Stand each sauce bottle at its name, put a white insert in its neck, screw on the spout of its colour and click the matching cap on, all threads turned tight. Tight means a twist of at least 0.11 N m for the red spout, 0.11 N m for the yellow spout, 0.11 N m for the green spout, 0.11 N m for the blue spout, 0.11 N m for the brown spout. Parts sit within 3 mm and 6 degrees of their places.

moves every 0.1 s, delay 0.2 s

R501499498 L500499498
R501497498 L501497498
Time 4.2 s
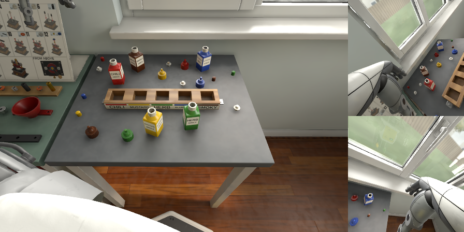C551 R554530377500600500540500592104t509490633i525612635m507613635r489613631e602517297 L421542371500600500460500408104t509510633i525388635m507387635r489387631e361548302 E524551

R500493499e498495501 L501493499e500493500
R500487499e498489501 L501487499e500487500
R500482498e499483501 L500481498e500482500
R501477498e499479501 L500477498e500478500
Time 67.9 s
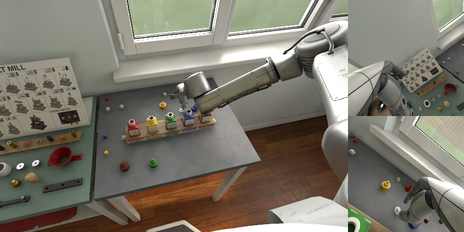C551 R509650389500600499478501598011t515531634i516571635m507546580r489543571e590554342 L352542296500600500522500403104t509510633i525388635m507387635r489387631e346549205 E487551

hold
hold
hold
hold
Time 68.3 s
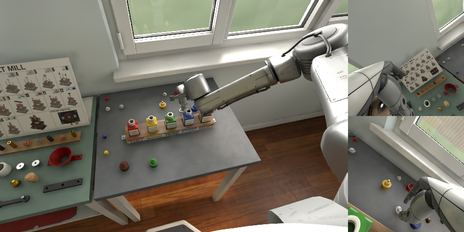C551 R509650389500600500478500598011t515531634i516571635m507546580r489543571e590555342 L352542296500600500522500403104t509510633i525388635m507387635r489387631e346549205 E487551

R502500499
hold
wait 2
R500507502
R500514504
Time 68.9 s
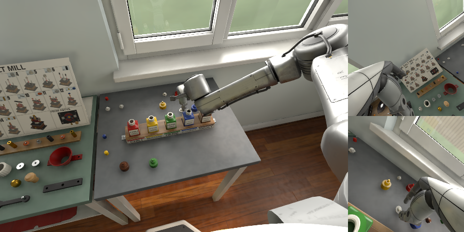C551 R509650389500600500478500598011t515531634i516571635m507546580r489543571e590555342 L352542296500600500522500403104t509510633i525388635m507387635r489387631e346549205 E487551

R500516503
R501513501t500502500i500499500
R501509499t500501500
R501505498t501505499i501496499m500501499r500500499
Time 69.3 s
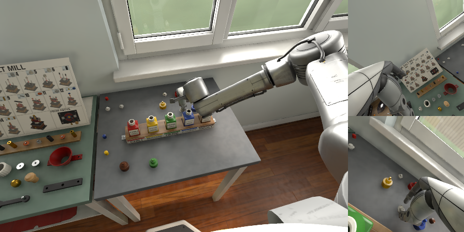C551 R509656390500600500478500598011t515532634i516570635m507546580r489543571e588559342 L352542296500600500522500403104t509510633i525388635m507387635r489387631e346549205 E487551

R500502499t500502500i500499500m500501500r500501500
Rt500501500i500501500r500501500
Rt500503499i500498500m500500499r500500499
Rt500505499i500495499m500500496r500500497
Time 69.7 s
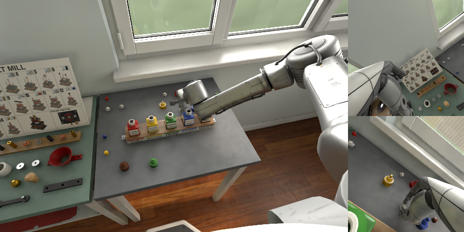C551 R509658390500600500478500598008t516534634i517569635m507547580r489544571e588561342 L352542296500600500522500403104t509510633i525388635m507387635r489387631e346549205 E487551

Rt500505499
Rt500504499m500500497r500500497
Rt500503499m500500497r500500497
Rm500500497r500500497
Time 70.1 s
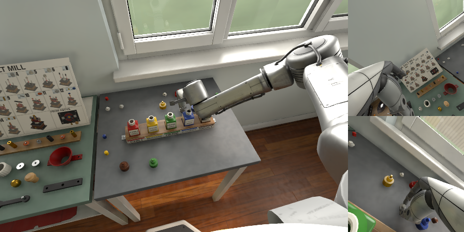C551 R509657390500600500478500598002t517538633i517565634m507547576r489544568e588561342 L352542296500600500522500403104t509510633i525388635m507387635r489387631e346549205 E487551

Ri500498500m500500497r500501497
hold
R501498499t500502500
R501487499t500503500
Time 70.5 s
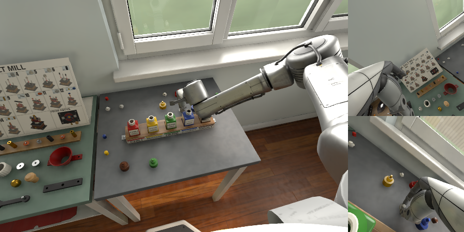C551 R509657390500600500478500598001t517539633i517565635m507547572r489545564e588561342 L352542297500600500522500403104t509510633i525388635m507387635r489387631e346549205 E487551

R501473499i500498499r500500499e502480502
R502459495t500503499i500497499e506469501
R505452489t500503499e510463499
R508453478t500503499
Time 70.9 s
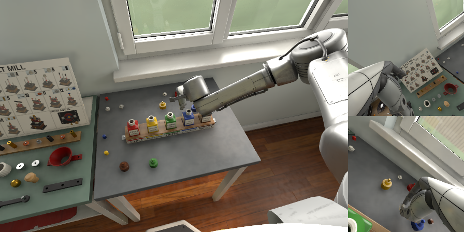C551 R509648389500600500478500598000t517539634i517565634m507547572r489545564e590554342 L352543296500600500522500403104t509510633i525388635m507387635r489387631e346549205 E487551

R511459468t500503499
R513467460t500503499
R514475458t500503499e519484489
R512487465t500503499e513491492
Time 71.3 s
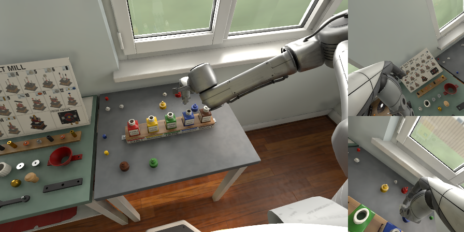C551 R513631378499600501478499598000t517540633i517565635m507547572r489545563e599542339 L352542296500600500522500403104t509510633i525388635m507387635r489387631e346549205 E487551

R508498475e507498496
R505503487
R502502495
hold
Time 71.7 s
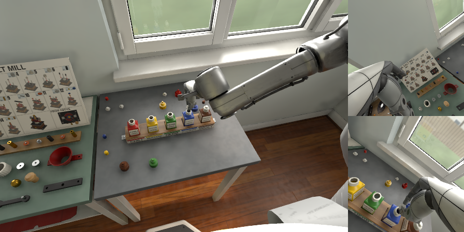C551 R516628368500600500478500598000t517540633i517565635m507547572r489545563e603540336 L352542297500600500522500403104t509510633i525388635m507387635r489387631e346549205 E487551

hold
R501502500
R501506501
R501508501
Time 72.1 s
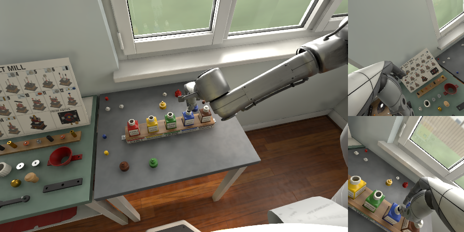C551 R516629368500600500478500598000t517540633i517565635m507547572r489545563e603540336 L352542297500600500522500403104t509510633i525388635m507387635r489387631e346549205 E487551

R500509500
R500509499
R501511499
R502514499
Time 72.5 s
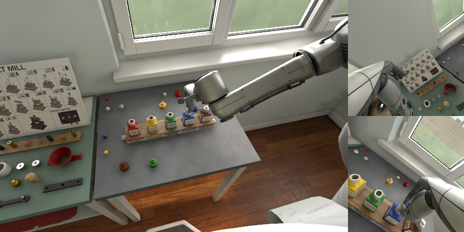C551 R515632368500600500478500598000t517539633i517564634m507547572r489545563e602543337 L352542297500600500522500403104t509510633i525388635m507387635r489387631e346549205 E487551

R502516499
R502516499499500499500
R502517499
R502518499
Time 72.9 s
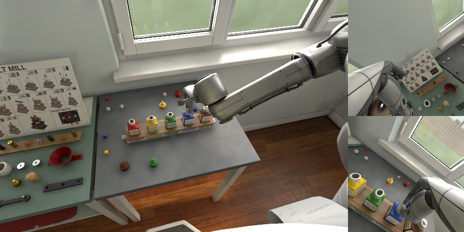C551 R515633369500600501478499597001t517538633i517563634m507547572r489545563e602545338 L352543297500600500522500403104t509510633i525388635m507387635r489387631e346549206 E487551

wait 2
R503519499
R503521498
R503522498
R503523498
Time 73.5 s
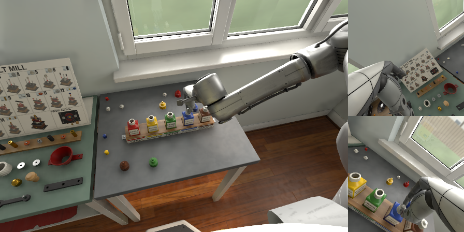C551 R515633370500600501478499597001t517538633i517562633m507547572r489545563e602545339 L352543297500600500522500403104t509510633i525388635m507387635r489387631e346549207 E487551

R503524499
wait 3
Lm500501500
Li497500500m499516499r500509501
Li494500500m498543486r499540495
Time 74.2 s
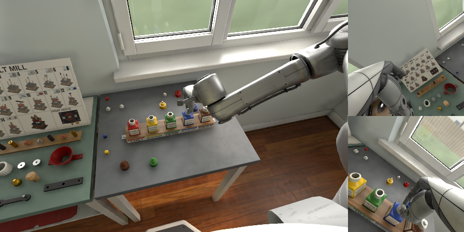C551 R515633370500600502478498597001t517538633i517563633m507547572r489545563e602545339 L352543297500600500522500403104t509510633i525388635m507388635r489387631e346549207 E487551

Li493500500m499558462r500566467
Li494500500m501546449r500556446
Lm502522461r502527451
Lm501505482r501505474
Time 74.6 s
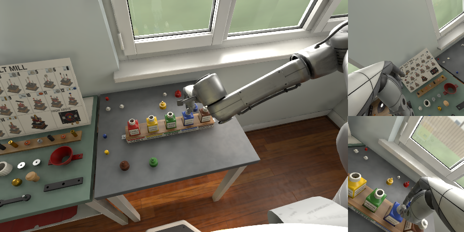C551 R515633370500600502478498597001t517538633i517563633m507547572r489545563e602545339 L352542297500600500522500403076t509510633i518388634m505448599r488452601e346549207 E487551

Lm501501495r501500490
Lm500500498r500500495
hold
hold
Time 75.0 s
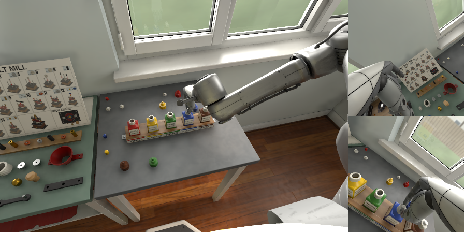C551 R515633370500600502478498597001t517538633i517563633m507547572r489545563e602545339 L352542297500600500522500403074t509510633i516388634m507453581r489457573e346548207 E487551

hold
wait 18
R503517499t500504500r500500501 L503487507t501495501i500508502
R503511499t500501500i500502501m499500502r500499503e498502501 L507478512t501492501i500511502
R503505499t499496501i499504502m499501504r500499506e498498501 L517488524t502489501i500513501
